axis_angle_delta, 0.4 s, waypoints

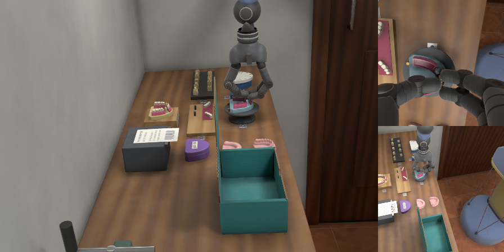R 608 -315 72, 0 0 -100, -98 21 0, 0, tips 0 -12 159, 15 8 160, -15 8 160. Base. Camera 960 955 634, -11 -89 -44, -98 16 -8

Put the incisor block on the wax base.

position: 0.0 0.0 -0.3; rotation: 0.14 0.10 -0.99 0.5; thumb: 0.0 0.1 -0.1; index: 0.0 -0.2 -0.1; middle: 0.0 -0.2 -0.1
base: 0.0 0.0 0.0
